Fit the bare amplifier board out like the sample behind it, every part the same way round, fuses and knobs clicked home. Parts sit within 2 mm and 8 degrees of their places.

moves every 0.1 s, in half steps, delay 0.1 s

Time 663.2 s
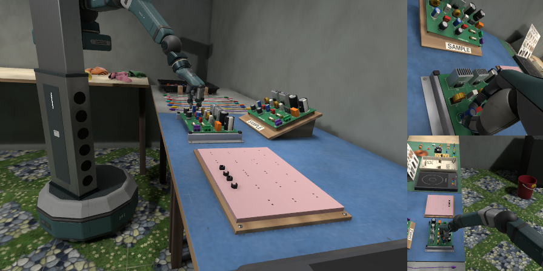C519 R498542468504600500575497434004t515533624i516560626m507544566e414443531

R500502500
R501504502
R501504502
R500502500
hold
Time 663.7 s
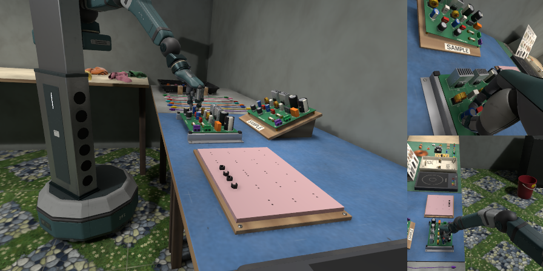C519 R499543468505600500575496434004t515533624i516560626m507544566e414443531

hold
hold
R498502501
R498504501
R500504500
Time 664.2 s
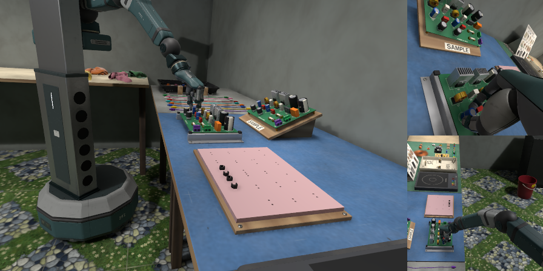C519 R498543468505600500575496434004t515533624i516560626m507544566e414443531

R500504500t501504499i501496499
Rt500501500i500499500
Rt500499500i500501500
Rt500497500i500503500
Rt500496500i500504500
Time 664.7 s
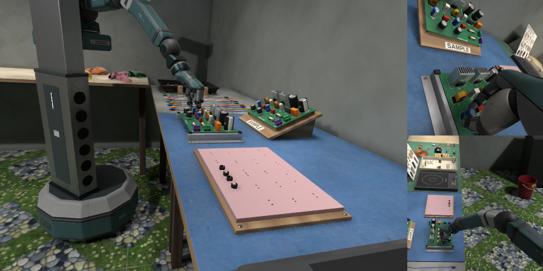C519 R498544468505600500575496434005t515532624i516561626m507544566e414444531

hold
Rt500499500i499503500m500500502
hold
Rt500499500
R500494500t500499500m499500502
R500486500
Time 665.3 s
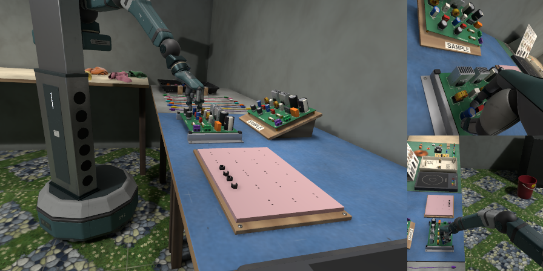C519 R498544468505600500575496434011t515529624i515565626m507544568e414444531

R500472500m500500502
R501460502m500500502
R501454502m500500502
R500456500m500500502
R500468500m500500502
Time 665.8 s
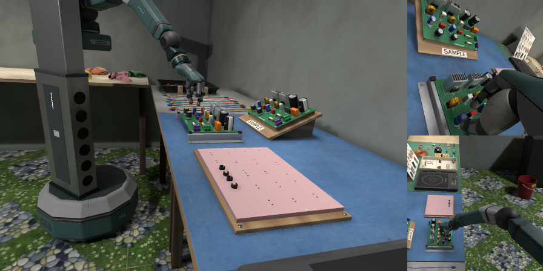C519 R498536468505600500575496434011t515528624i515566626m506544571e414438532

R500480500m500500502
Rm500500502
Rm500500502
hold
hold
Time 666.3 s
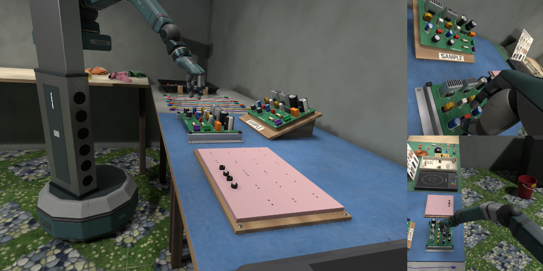C519 R498532468505600500575496434011t515528624i515566626m506543574e413434532

R493494504t500488500i500511499
R487488511t500481500i500519499
R476476518
R467466528i500510500
R454456538
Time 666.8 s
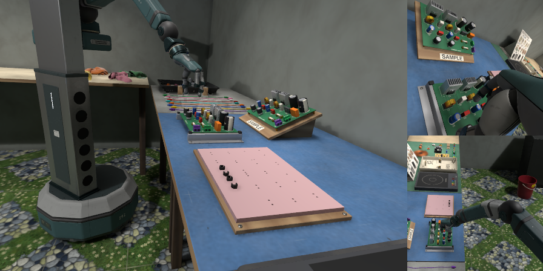C519 R494527472506600500575496434038t515511624i515584625m506544574e411425534

R445448545
R442442548
R442444548
R448452542
R459462535
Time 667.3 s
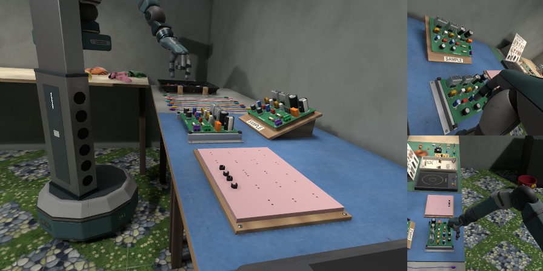C519 R480515483506600499575495434040t515509624i515585625m506544574e403407540

R474474523
R483484514
R492492507
hold
hold
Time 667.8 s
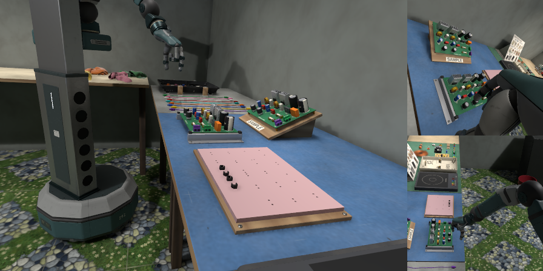C519 R475509487506600500575496434040t515509624i515585625m506544574e398398544

hold
hold
hold
hold
hold
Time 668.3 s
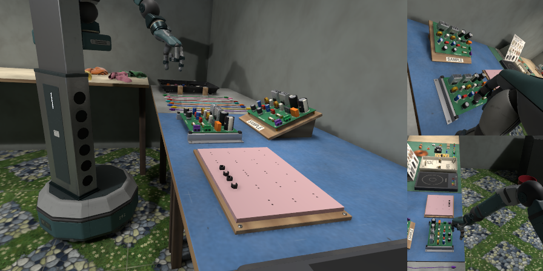C519 R475510487505600500575496434040t515509624i515585625m506544574e398398544

hold
hold
hold
hold
hold
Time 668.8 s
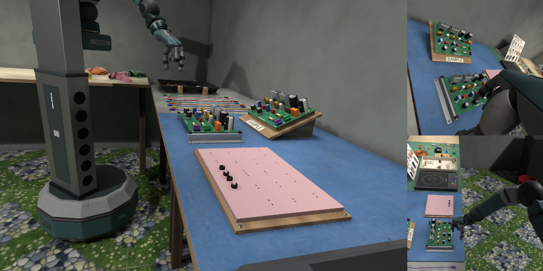C519 R475510487505600500575496434040t515509624i515585625m506544574e398398544

done
